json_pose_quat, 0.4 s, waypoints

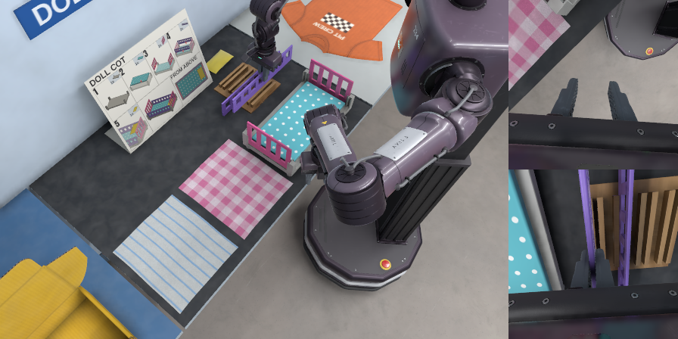R 487 -234 114, 1 0 -100, 82 -57 0, 6. L 304 178 138, 0 0 -100, -99 -15 0, 40. Base. Camera 446 789 1203, 4 -51 -86, -100 -8 0
{"right": {"position": [0.487, -0.234, 0.114], "rotation": [0.000, 0.885, 0.465, 0.003], "gripper": 0.006}, "left": {"position": [0.304, 0.178, 0.138], "rotation": [0.001, 0.758, -0.652, -0.001], "gripper": 0.040}, "base": [0.000, 0.000, 0.000]}

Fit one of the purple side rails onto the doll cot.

{"right": {"position": [0.448, -0.179, 0.149], "rotation": [0.000, 0.885, 0.465, 0.002], "gripper": 0.000}}
